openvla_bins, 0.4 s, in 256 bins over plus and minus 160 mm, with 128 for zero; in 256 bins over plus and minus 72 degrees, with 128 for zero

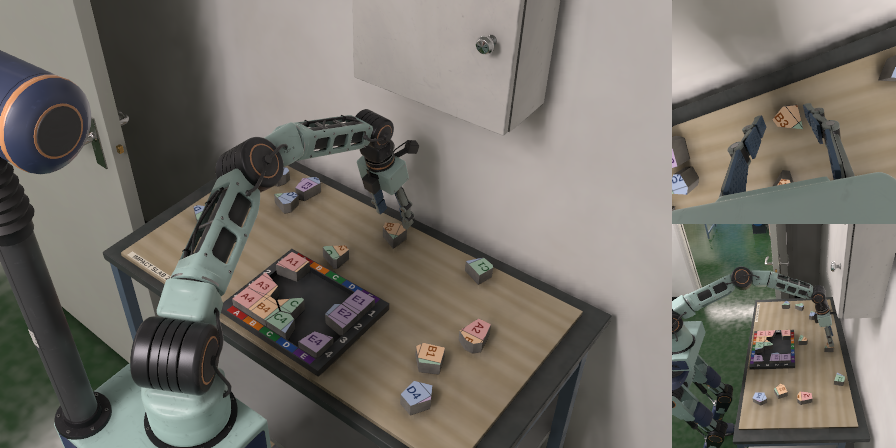R 134 -26 1847, 21 60 77, 72 44 -54, 69. Base. Camera 2094, -3 -76 -65

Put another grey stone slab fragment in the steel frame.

128 137 136 128 129 129 127 128 128 128
